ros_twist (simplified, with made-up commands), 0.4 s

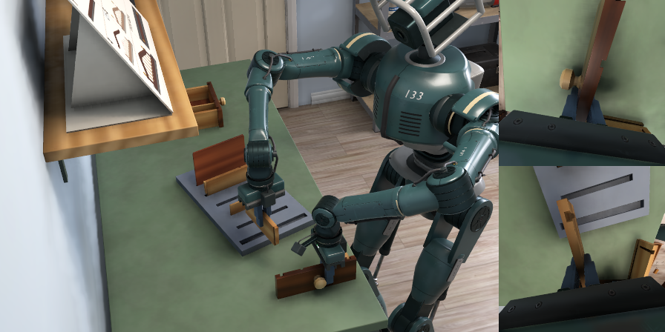R 531 -35 125, -1 -1 -100, -100 8 1, 10. L 466 147 31, 1 0 -100, -29 -96 0, 16. Base. Camera 1258 1126 1281, -42 -70 -58, -83 55 -6

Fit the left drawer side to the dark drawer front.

right_twist: {linear: {x: 0.048, y: 0.144, z: -0.007}, angular: {x: -0.01, y: -0.01, z: -0.40}}
right_gripper: {position: 0.000}
left_twist: {linear: {x: 0.000, y: 0.000, z: 0.000}, angular: {x: 0.00, y: 0.00, z: 0.00}}
left_gripper: {position: 0.000}
cmd_vel: {linear: {x: 0.000, y: 0.000}, angular: {z: 0.000}}
